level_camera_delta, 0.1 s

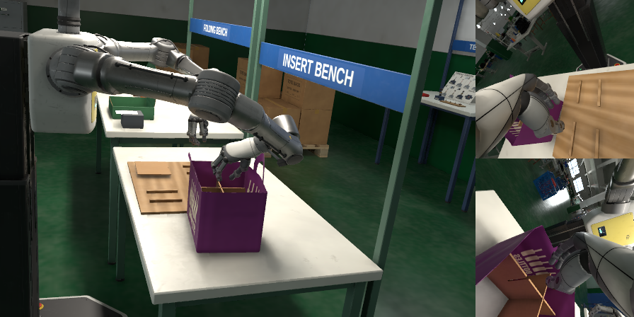R 12 470 1345, -26 86 44, -94 -13 -31, 24, tips 15 30 134, 26 71 135, 7 71 135, -11 43 71. L -97 454 1675, 16 99 2, 48 -9 87, 36, tips 14 -24 134, 26 -76 135, 6 -76 135, -11 -44 71. Base. Camera 689, 3 29 96, 99 -10 0

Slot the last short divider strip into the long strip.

R503463474496502496511t499494500i500506500m500506500r500500500 L457519531505512499500t500500500i500501500m500500500r500500500 B500500500
